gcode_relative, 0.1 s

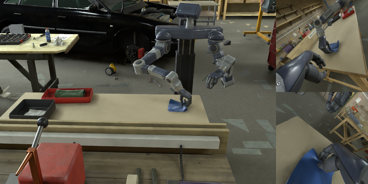R 499 -59 837, 0 -7 -100, 3 100 -7, 5, tips 14 36 125, 24 57 126, 7 56 127, -10 40 66, -21 39 60. L 403 128 938, 17 -21 -96, -60 76 -27, 14, tips 15 -32 124, 24 -61 125, 6 -61 125, -10 -40 66, -22 -39 60. Base. Camera 2217 -292 1744, -90 -5 -43, -5 100 -1

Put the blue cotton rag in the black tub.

T1 G91 G1 X0.3 Y-1.0 Z0.1 A0.0 B0.0 C0.0 S0.0
T1 M100 (middle) 0.1 -1.2 0.1
T2 G91 G1 X0.0 Y0.0 Z0.0 A0.0 B0.0 C0.0 S14.2
